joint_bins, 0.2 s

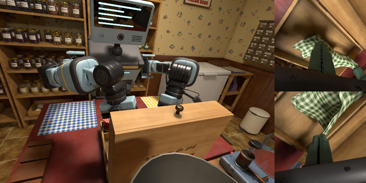R joints 132 16 -78 62 -89 86 -106, 677 -67 134, 24 26 -94, 41 85 34, 2. L joints 137 19 -88 64 -81 80 -106, 675 82 132, 24 -26 -93, 42 -84 35, 2. Torso joints 313. Base. Camera 1002 -179 468, -83 34 -45, 33 94 11

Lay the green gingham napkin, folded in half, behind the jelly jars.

125 128 127 129 127 126 129 11 124 130 127 132 126 124 129 0 128 128 128 128
